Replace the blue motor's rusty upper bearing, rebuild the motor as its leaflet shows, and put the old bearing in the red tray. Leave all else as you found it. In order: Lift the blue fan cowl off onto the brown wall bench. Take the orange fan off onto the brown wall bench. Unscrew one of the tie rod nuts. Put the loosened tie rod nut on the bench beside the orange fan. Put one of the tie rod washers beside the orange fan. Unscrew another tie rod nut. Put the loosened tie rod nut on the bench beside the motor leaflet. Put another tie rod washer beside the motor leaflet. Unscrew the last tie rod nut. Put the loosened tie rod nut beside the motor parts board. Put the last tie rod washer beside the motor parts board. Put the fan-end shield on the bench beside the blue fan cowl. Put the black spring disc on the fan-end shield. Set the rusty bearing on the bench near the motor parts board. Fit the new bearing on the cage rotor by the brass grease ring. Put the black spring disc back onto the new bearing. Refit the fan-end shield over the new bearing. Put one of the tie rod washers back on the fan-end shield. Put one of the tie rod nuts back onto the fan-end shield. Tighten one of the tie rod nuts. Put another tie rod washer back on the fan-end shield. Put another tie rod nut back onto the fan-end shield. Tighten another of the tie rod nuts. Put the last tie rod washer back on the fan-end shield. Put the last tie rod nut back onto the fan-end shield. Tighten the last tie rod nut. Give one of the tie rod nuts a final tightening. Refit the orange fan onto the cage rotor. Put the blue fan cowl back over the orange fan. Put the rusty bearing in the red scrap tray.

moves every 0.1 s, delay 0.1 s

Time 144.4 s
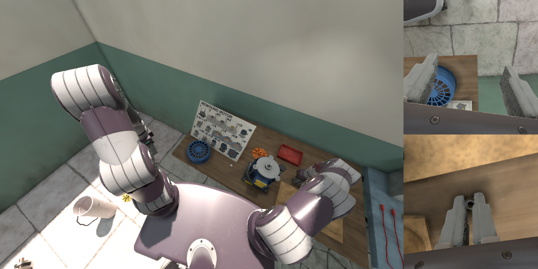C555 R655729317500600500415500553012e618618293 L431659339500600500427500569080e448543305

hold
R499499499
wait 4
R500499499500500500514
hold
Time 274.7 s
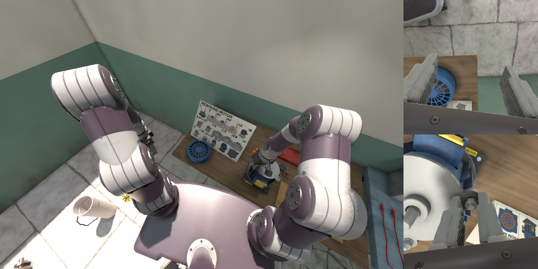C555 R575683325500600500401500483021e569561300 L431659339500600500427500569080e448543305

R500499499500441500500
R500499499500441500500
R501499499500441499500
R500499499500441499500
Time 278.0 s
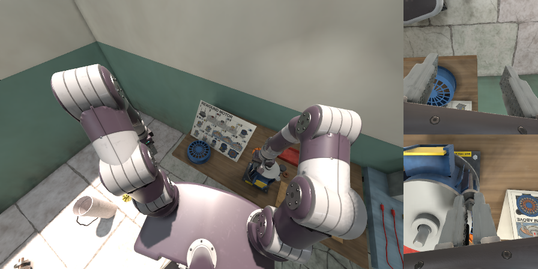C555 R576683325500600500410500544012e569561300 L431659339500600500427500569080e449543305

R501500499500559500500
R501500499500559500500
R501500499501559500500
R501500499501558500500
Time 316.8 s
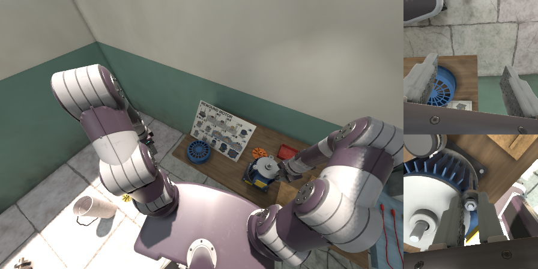C555 R602683309500600500538500408021e586561290 L431659339500600500427500569080e448543305

hold
hold
R500500499500501500479
hold
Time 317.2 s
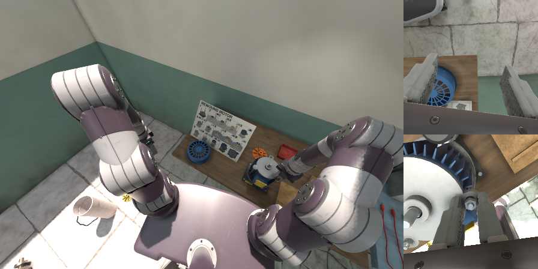C555 R602683309500600500555500416021e586561290 L431659339500600500427500569080e448543305

hold
hold
hold
R500500499500515500500
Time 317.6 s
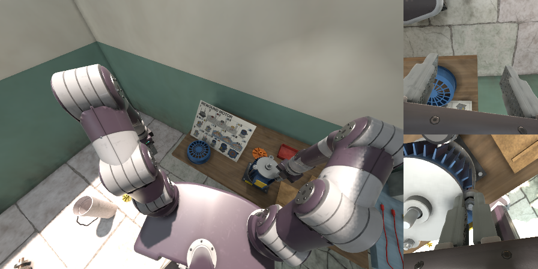C555 R602683309500600500554500416012e586561290 L431659339500600500427500569080e448543305

R500500499500539500500
R500500499501554500500
R500500499501558500500
R500500499500559500500
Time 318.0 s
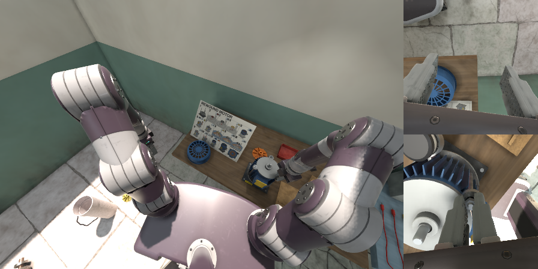C555 R602683309500600500510500400012e586561290 L431659339500600500427500569080e448543305

R500500499500559500500
R500500499500559501500
R500500499501558501500
R500500499501559500500
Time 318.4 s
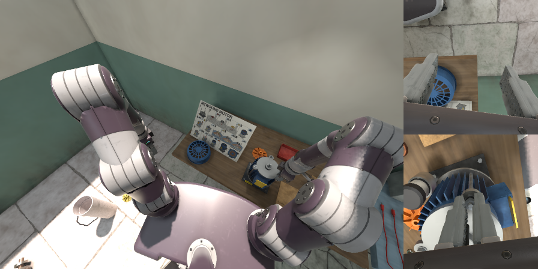C555 R602683309500600500430500429012e586561290 L431659339500600500427500569080e448543305

R500500499500559500500
R500500499500558500500
R500500499500559500500
R500500499501559500500
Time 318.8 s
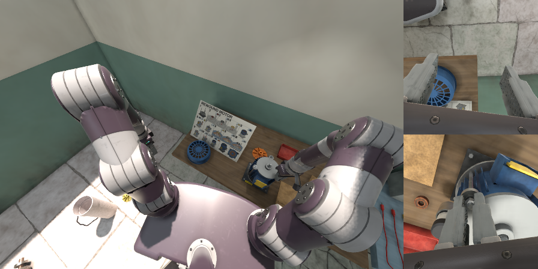C555 R602683309500600500400500508012e586561290 L431659339500600500427500569080e448543305

R500500499501558500500
R500500499500559501500
R500500499501558501500
R500500499501559500500
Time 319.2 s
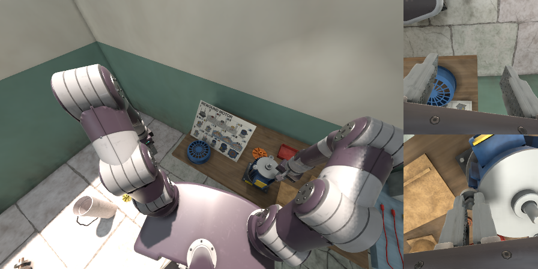C555 R602683309500600500442500581012e586561290 L431659339500600500427500569080e448543305

R500500499501559500500
R500500499501559500500
R500500499500559500500
R500500499501559500500
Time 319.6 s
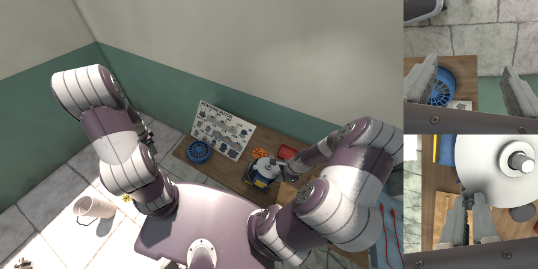C555 R602683309500600500525500597012e586561290 L431659339500600500427500569080e448543305

R500500499501558500500
R500500499501558500500
R500500499500558500500
R500500499500544500500
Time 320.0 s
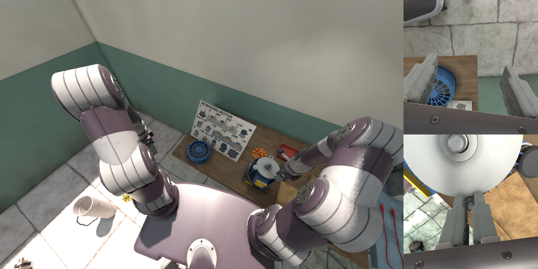C555 R602683309500600500590500543012e586561290 L431659339500600500427500569080e448543305

R500500499501520500500
R500500499501505500500
hold
R500500499500500500514
